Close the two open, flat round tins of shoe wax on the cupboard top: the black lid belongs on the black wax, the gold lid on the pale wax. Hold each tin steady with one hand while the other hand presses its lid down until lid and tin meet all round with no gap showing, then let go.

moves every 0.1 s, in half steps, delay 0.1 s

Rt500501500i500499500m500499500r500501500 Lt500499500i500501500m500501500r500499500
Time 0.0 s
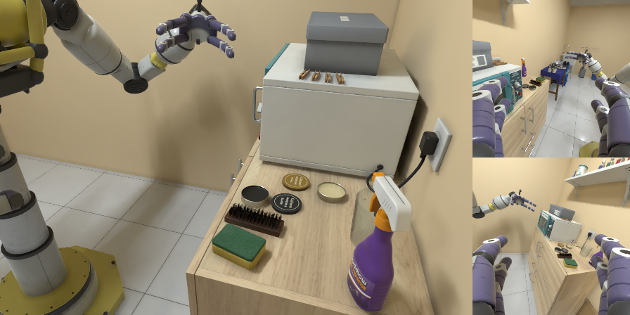C530 R413558344566507575573470439202t529383735i529616735m471616735r471384735e278629318 L472551532504511401400492495202t529617735i529383734m471383734r471617734e381615644

R509502504499502503500t500512500i500488500m500488500r500512500 L502500495500502504500t500488500i500512500m500512500r500488500
R519504511498504505500 L504498487500504513500i500512500m500512500r500488500
R534508518497506508500t500510500i500489500m500489500r500511500 L508498476501506524500t500489500i500511500m500511500r500489500
R545512526497508511500t500506499i500490499m500490499r500510499 L509498469502506530500t500494500i500511500m500511500r500489500
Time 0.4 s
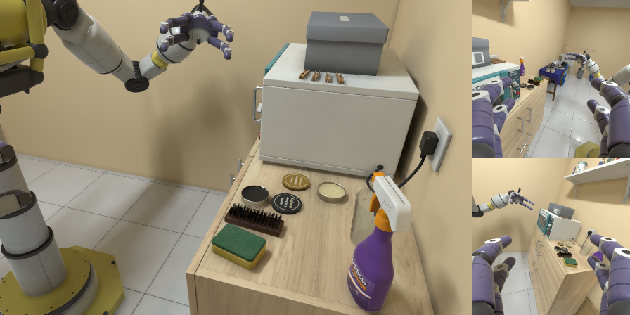C530 R416558345567509574573472438185t529395735i529605735m471605735r471395735e278629318 L472550530502512401401486497185t529606735i529395735m471395735r471605735e382613645

R554514531497510511500t500505500i500489500m500489500r500511500 L510498463504508534500t500495500i500511500m500511500r500489500
R557512532497510511500t500506500i500489500m500489500r500511500 L511498461505508536500t500495500i500511500m500511500r500489500
R556512530495510512500t500507500i500489500m500489500r500512500 L510498459505506536500t500493500i500511500m500511500r500489500
R555512528495510512500t500508500i500489500m500489500r500511500 L508498458507506535500t500492500i500511500m500511500r500489500e542446521
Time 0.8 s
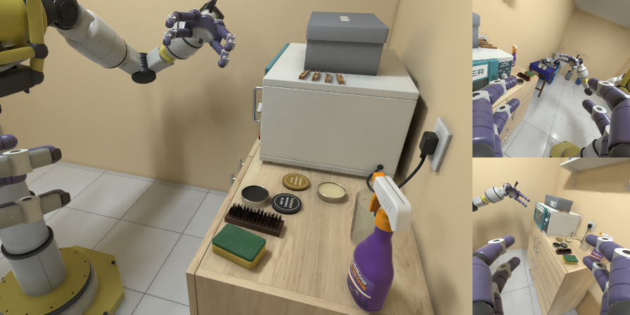C530 R428562352569518570572477434162t529403735i529591735m471591735r471410735e285626314 L474550521491514401409458503162t529597735i529409735m471409735r471591735e394602650

R556512530496512513500t500508500i500489500m500489500r500511500 L509498457509506536500t500492500i500504500m500504500r500496500e548438523
R556512530497512513500t500509500i500489500m500489500r500511500 L510498459510506533500t500492500i500504500m500504500r500496500e550434519
R557512532497512511500t500509500i500488500m500488500r500512500e545490500 L509498455513506534500t500491500
R557510532495512512500t500509500i500489500m500489500r500512500e548490502 L509500455513504534500t500500501i500507500m500507500r500493500
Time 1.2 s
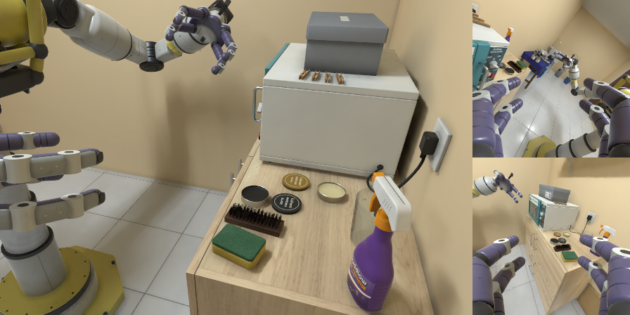C530 R439564357571525565570482431140t529413735i529579735m471579735r471422735e291623312 L475550513481517403421439504147t529588735i529415735m471415735r471585735e402591653

R556510530495512512500t500509500i500488500m500488500r500512500 L509500455515504533500t500491501i500522500m500522500r500478500
R554508531495512512500t500510500i500488500m500488500r500512500 L507500456517504529500t500498500i500505500m500505500r500495500e555420506
R552510527497510511500t500510500i500488500m500488500r500512500 L506500459518502527500t500485499i500514500m500514500r500486500e548430502
R549508526497510511500t500510500i500489500m500489500r500511500 L505500461518500527500t500502499i500488500m500488500r500512500e546462485
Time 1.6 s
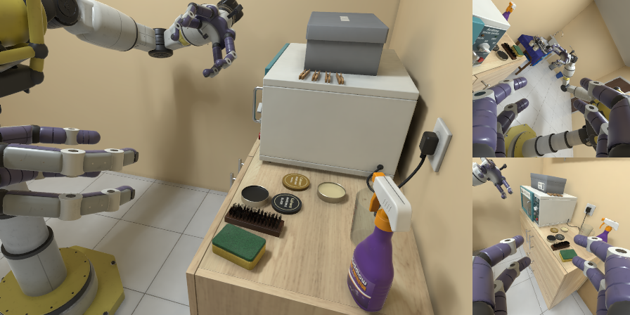C530 R451567363573534559566485427114t529425735i529564735m471564735r471436735e302620312 L476551504472524407438421499127t529581736i529428735m471428735r471572735e415575654

R547510525496510509500t500510500i500495500m500495500r500505500 L506502463519498524500e544500468
R550508528496510509500t500511500i500496500m500496500r500504500 L507500461519498524500e550516452
R551510530497510511500t500512500 L503500458522500525500m500495499e555516445
R555508528497510511500t500502499i500494499m500494499r500506499 L502500456524498526500e557500448
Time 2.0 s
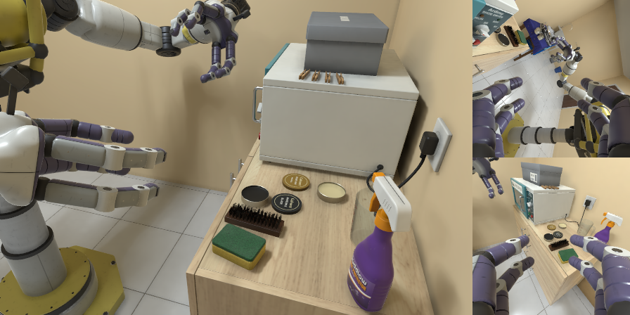C530 R461569369574540554563488423093t529438735i529557735m471557735r471444735e313617313 L477551497466530411454412488138t529582735i529419735m471419735r471582735e426572648

R556510530495510512500t500509498i500482497m500482497r500517497 L501500454528498524500
R556510530495510512500t500503499i500496499m500496499r500504499 L502498456527496522500
R558510531495510512500t500511500i500491499m500491499r500509499 L502498456529494521500
R558512531496510513500t500499502i500510502m500510502r500490502 L501500459528492519500
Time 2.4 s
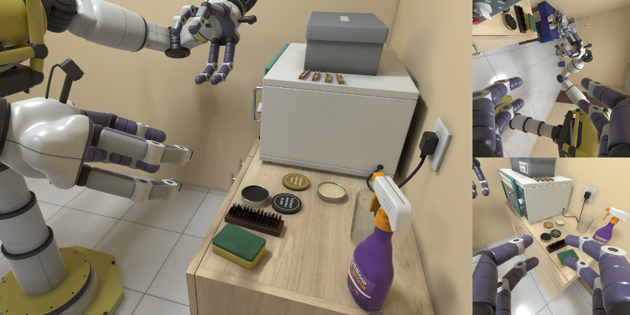C530 R473572374573549548559492420074t529446733i529546733m471546733r471454733e326612316 L477552488460541418472409469139t529583735i529418735m471418734r471582735e438571636

R557510532497510511500t500498501 L500498460530492518500
R558510529497512511500 L501498462531490516500
R558512529495512512500 L499498462531488516500
R558510531495510512500 L499496462530486514500
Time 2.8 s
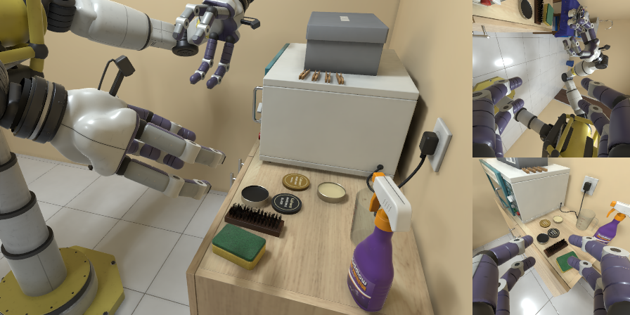C530 R486575381571557542554495416083t529445735i529554735m471554735r471446735e343606322 L477552479457554427489417445139t529583735i529418735m471417734r471582735e451564623

R557512532495510512500 L500498464531486511500
R557514532497510511500 L500496464531484511500
R556514530495510512500 L498496465530482510500
R558514531495512512500 L496496466530480507500
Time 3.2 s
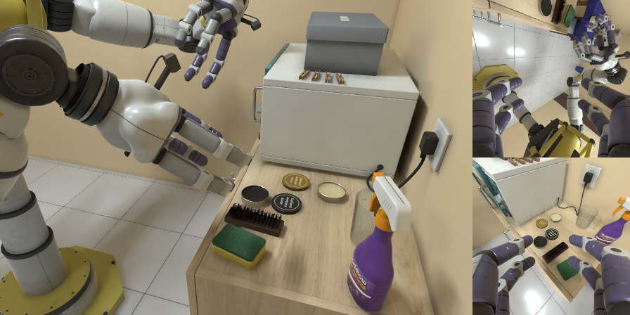C530 R496578386568564537549497413084t529445734i529554735m471554735r471446735e352601327 L477552472458564435502429429139t529583735i529418735m471417734r471582735e458560615

R558514531495512512500 L497496468530480507500
R556518530494510510500 L497494468528480506500
R558518529496510509500 L498494470527478504500
R557518532497510511500 L496492471528476502500
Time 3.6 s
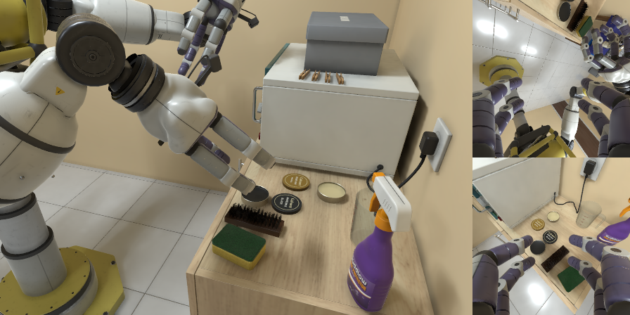C530 R508582392564571530544499410084t529445734i529554735m471554735r471446735e364593335 L476552466463575445517447417139t529583735i529418735m471417734r471582735e464552605

R556518530495512512500 L496492471528476502500
R556520530494512510500 L493492470528474502500
R556524530494512510500 L494492471524474499500
R556526530494510510500 L493490472523472497500
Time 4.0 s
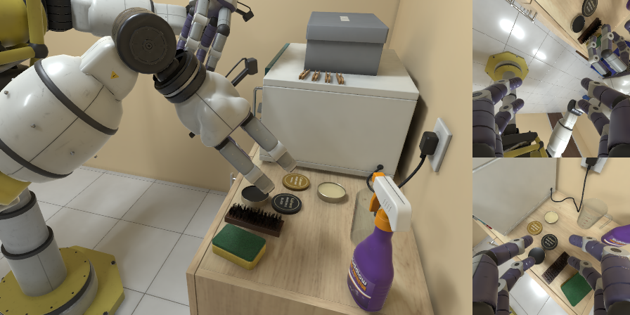C530 R521587398558578523537501407084t529445734i529554735m471554735r471446735e377583347 L476551460471585457537468413139t529583735i529418735m471417734r471582735e471541592

R555524528496510509500 L493490472523472497500
R551528525496508505500 L493492474523472497500
R549534526496506502500 L493490472522470495500
R544536525 L492490475520472494500e510440466
